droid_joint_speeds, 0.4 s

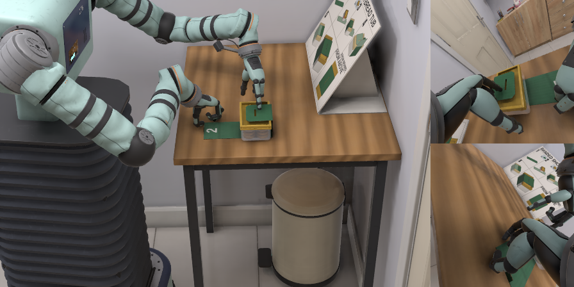R joints 52 9 -72 95 40 -84 79, 379 133 798, 1 1 -100, 80 61 2, 15, tips 14 20 91, 14 59 92, 5 37 62. L joints 34 34 -18 96 91 -92 9, 496 163 866, -12 -10 -99, -61 79 0, 51, tips 13 4 105, 13 -82 106, 5 -37 63. Torso joints 259. Base. Camera 689 -1441 1868, -15 80 -58, 99 15 -5

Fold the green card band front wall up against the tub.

[0.01, 0.01, 0.00, 0.00, 0.00, 0.02, -0.02, 0.82, 0.000, 0.000, 0.000, 0.000, 0.000, 0.000, 0.000, 0.000, 0.000, 0.02, -0.01, 0.00, -0.04, 0.00, 0.01, -0.02, 0.37, 0.000, 0.000, 0.000, 0.000, 0.000, 0.000, 0.000, 0.000, 0.000, 0.000, 0.000, 0.000, 0.000]
